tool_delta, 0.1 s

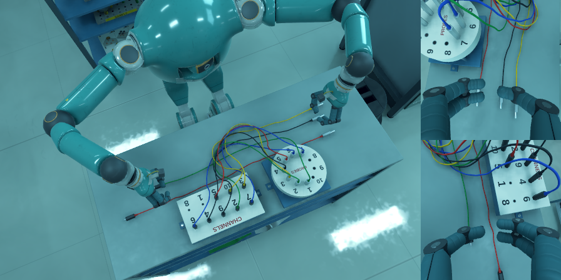R -221 1020 232, 41 91 -5, 24 -16 -96, 17, tips 0 -18 130, 12 17 130, -12 16 130. L 297 1010 479, -31 92 -24, -43 9 90, 18, tips 0 18 129, 12 -17 131, -12 -17 130. Base. Camera 1121, -7 93 37, 100 7 0

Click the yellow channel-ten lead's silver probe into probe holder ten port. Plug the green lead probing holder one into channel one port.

R492480506505482495499t500500500i500500500m500500500 L478528507498481501499t500500500i500500500m500500500 B500500500
